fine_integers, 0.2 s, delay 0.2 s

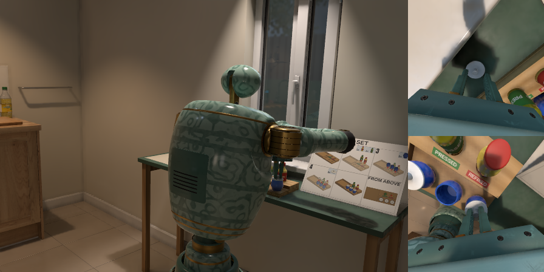R 430 -31 867, -1 0 -100, 70 -71 -1, 13. L 640 103 834, 1 0 -100, -87 -49 -1, 36. Base. Camera -964 -848 1314, 72 67 -17, 68 -73 3
43039,-3137,86678,-29039,-11852,65,1280,63995,10296,83412,-27045,15811,-106,3580,0,0,0

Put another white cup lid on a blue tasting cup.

43075,-3284,87281,-29038,-11852,72,2380,63971,10476,81569,-27114,15781,-103,3580,3,5,2
